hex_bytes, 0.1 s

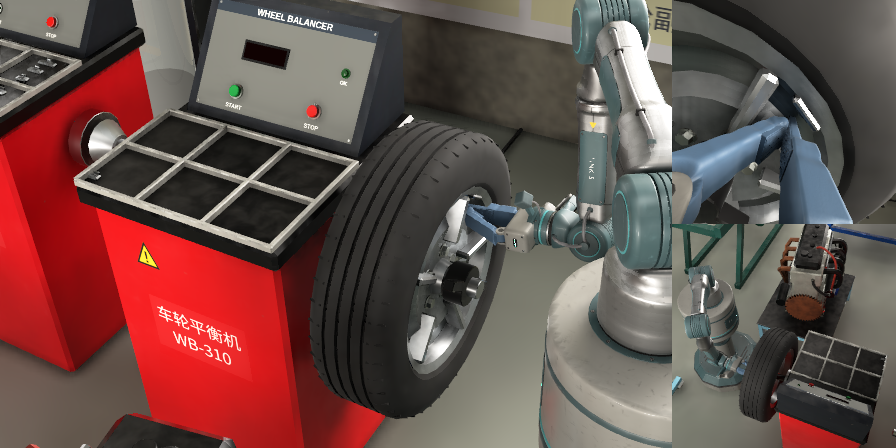R 170 1136 1502, -84 14 52, 53 -1 85, 0. Camera 1833, -4 61 79, 100 7 0

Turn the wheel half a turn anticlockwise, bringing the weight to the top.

82C7A87F0800800800FFF
